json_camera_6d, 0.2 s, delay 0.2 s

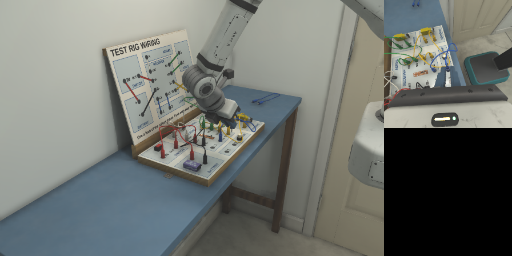R 118 -14 992, 45 47 76, 75 28 -60, 11. Base. Camera 1346, 0 -90 -43
{"arm": {"position": [0.118, -0.014, 0.992], "rotation": [0.492, -0.841, 0.226, 0.748, 0.275, -0.603], "gripper": 0.011}, "base": [0.000, 0.000, 0.000]}

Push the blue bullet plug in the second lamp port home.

{"arm": {"position": [0.117, 0.016, 1.004], "rotation": [0.491, -0.841, 0.226, 0.749, 0.276, -0.603], "gripper": 0.000}, "base": [0.000, 0.000, 0.000]}
